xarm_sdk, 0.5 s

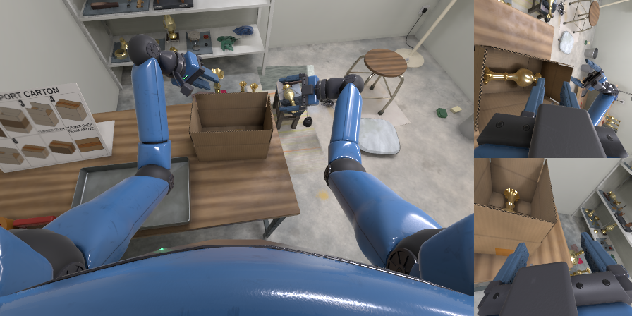R 683 -175 204, 27 85 -44, 82 3 57, 94. L 637 84 309, 34 -61 -72, 6 -75 66, 30. Base. Head 0 62. Camera 95 0 806, 47 0 -88, 0 -100 0
right.set_servo_cartesian([683.1, -175.0, 204.3, 128.0, -44.1, 133.8])
right.set_gripper_position(850)
left.set_servo_cartesian([637.5, 84.2, 309.2, 137.2, -12.5, 16.1])
left.set_gripper_position(274)
base.move(0.0, 0.0, 0.0)
head.move(-0.1, 61.9)

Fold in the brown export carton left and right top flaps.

right.set_servo_cartesian([683.1, -174.8, 204.4, 128.0, -44.1, 133.8])
left.set_servo_cartesian([629.5, 165.0, 281.2, 141.7, -33.2, -19.8])
